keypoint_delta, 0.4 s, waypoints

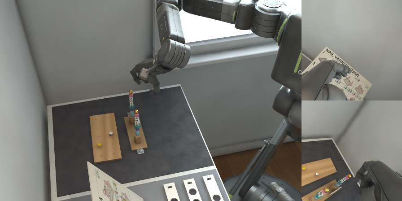R -20 823 874, -1 100 -1, -70 0 72, 29, tips 16 16 107, 16 77 108, 6 43 74, -10 40 66, -21 39 59. L 226 702 392, -64 17 75, 76 -1 65, 96, tips 15 12 123, 21 -106 124, 4 -106 125, -13 -107 122, -28 -104 102. Base. Camera 1088, 0 71 71, 100 0 0

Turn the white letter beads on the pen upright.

R481511502486501506510501496t501510499i501491500m500500500r500500500l500500500 L500500500 B500500500
